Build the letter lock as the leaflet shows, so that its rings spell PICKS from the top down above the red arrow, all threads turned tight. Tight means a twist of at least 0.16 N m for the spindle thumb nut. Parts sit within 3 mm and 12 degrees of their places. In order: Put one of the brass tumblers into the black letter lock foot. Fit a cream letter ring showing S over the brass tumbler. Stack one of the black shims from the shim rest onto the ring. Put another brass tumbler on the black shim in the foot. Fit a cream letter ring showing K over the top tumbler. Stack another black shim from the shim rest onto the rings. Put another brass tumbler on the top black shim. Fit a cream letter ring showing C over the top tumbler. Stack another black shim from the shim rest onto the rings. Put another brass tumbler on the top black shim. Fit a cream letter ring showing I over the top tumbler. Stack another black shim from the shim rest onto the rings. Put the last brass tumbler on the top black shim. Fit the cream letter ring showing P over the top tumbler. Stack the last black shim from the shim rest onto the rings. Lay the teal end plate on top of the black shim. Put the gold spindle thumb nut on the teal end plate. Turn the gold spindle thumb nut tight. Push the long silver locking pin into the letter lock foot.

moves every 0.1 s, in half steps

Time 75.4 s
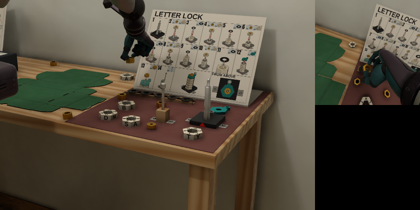C519 R481585611468593520554500584013t517527607i517565609m506545563r489543556l478542551e447485517

R605480388
R607480387500494500500
R607482389
R607482389500496500500
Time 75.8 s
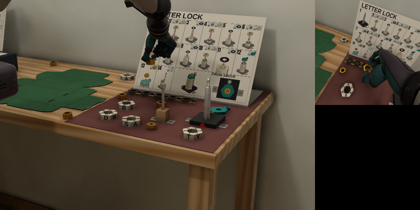C519 R498582594468593519551500586013t517527607i517565609m506545563r489543556l478542551e449489507

R605484388500496500500
R606484387500496500500
R605486388498494499500
R605488388
